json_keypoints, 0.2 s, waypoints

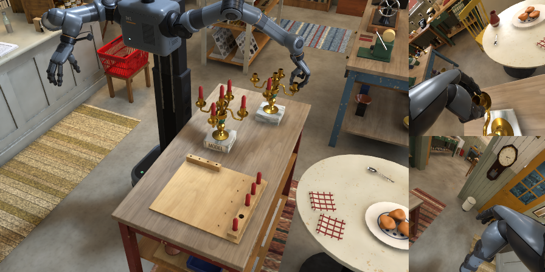R 606 -25 423, 0 0 -100, 100 0 0, 96, tips 17 -13 122, 29 106 123, 6 107 125, -18 107 121. L -109 759 242, 13 -29 -95, 44 -84 32, 25, tips 17 -26 123, 25 -67 125, 6 -67 125, -13 -41 66. Base. Camera 1508 1141 1205, -68 -38 -63, -49 87 0
{"right": {"points": [606.4, -25.4, 543.5, 548.4, -25.4, 423.5, 664.4, -25.4, 423.4], "thumb": [16.9, -12.7, 121.9], "index": [29.1, 106.0, 123.5], "middle": [5.6, 107.0, 124.6], "ring": [-18.0, 106.8, 121.1]}, "left": {"points": [-124.4, 794.5, 355.9, -99.0, 740.6, 249.3, -118.6, 778.3, 235.0], "thumb": [16.6, -25.8, 123.4], "index": [25.4, -67.2, 124.6], "middle": [5.6, -66.9, 125.2], "ring": [-13.1, -40.6, 66.3]}, "base": [0.0, 0.0, 0.000]}

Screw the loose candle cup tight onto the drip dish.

{"right": {"points": [606.1, -25.4, 543.6, 548.2, -25.5, 423.5, 664.2, -25.5, 423.6], "thumb": [16.8, -12.7, 121.9]}, "left": {"points": [-115.4, 797.8, 355.3, -105.7, 746.5, 246.4, -111.1, 772.4, 237.3], "thumb": [17.0, -30.8, 122.5], "index": [25.5, -63.8, 124.6], "middle": [5.6, -64.4, 123.7], "ring": [-13.3, -40.4, 65.7]}, "base": [-0.1, 0.0, 0.000]}
